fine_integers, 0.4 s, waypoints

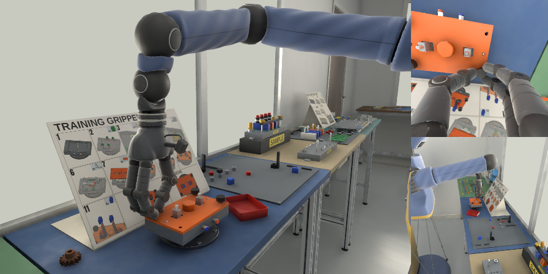R 623 252 78, 0 4 -100, -8 100 4, 10, tips 0 -17 176, 15 16 178, -15 15 178. Base. Camera 185 647 342, 59 -79 -19, -80 -60 -1
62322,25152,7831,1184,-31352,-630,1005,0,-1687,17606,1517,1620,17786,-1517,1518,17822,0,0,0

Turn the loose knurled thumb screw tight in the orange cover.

62096,25133,7818,-10870,-29598,-615,0,0,-460,17095,1517,682,17452,-1517,393,17393,1,3,5
